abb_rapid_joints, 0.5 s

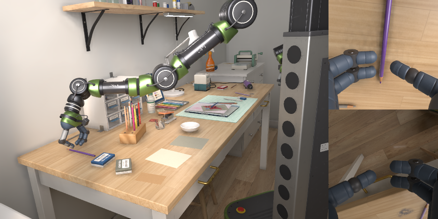R joints 17 5 120 -31 -96 -139, 463 -398 812, 0 0 -100, -35 94 0, 17, tips 0 -18 130, 12 17 131, -12 16 131. L joints 75 47 45 -34 -71 -119, 202 897 765, 0 0 -100, -65 76 0, 17, tips 0 18 129, 12 -17 131, -12 -16 131. Torso joints 500. Base. Camera -849 856 1188, 91 -30 -28, -33 -94 -6
T_ROB_R: MoveAbsJ [17.4,5.1,119.7,-30.7,-96.5,-139.0], vmax, fine, tool0;
T_ROB_R: g_MoveTo 17.5;
T_ROB_R: Set_thumb [0.0,-17.9,129.6];
T_ROB_R: Set_index [11.5,16.9,131.0];
T_ROB_R: Set_middle [-11.5,16.4,130.9];
T_ROB_L: MoveAbsJ [75.0,47.2,45.1,-34.2,-70.5,-119.3], vmax, fine, tool0;
T_ROB_L: g_MoveTo 17.0;
T_ROB_L: Set_thumb [0.0,17.6,129.2];
T_ROB_L: Set_index [11.5,-16.6,131.0];
T_ROB_L: Set_middle [-11.5,-16.3,131.0];
Set_torso [499.5];
Set_base [0.0,0.0,0.0];

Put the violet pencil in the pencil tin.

T_ROB_R: Set_thumb [0.0,-18.0,129.9];
T_ROB_R: Set_index [11.5,17.0,130.9];
T_ROB_R: Set_middle [-11.5,17.0,130.8];
T_ROB_L: MoveAbsJ [75.2,47.6,40.5,-34.6,-66.5,-117.1], vmax, fine, tool0;
T_ROB_L: g_MoveTo 16.9;
T_ROB_L: Set_thumb [0.0,17.8,129.3];
T_ROB_L: Set_index [11.5,-16.5,131.0];
T_ROB_L: Set_middle [-11.5,-16.6,131.2];
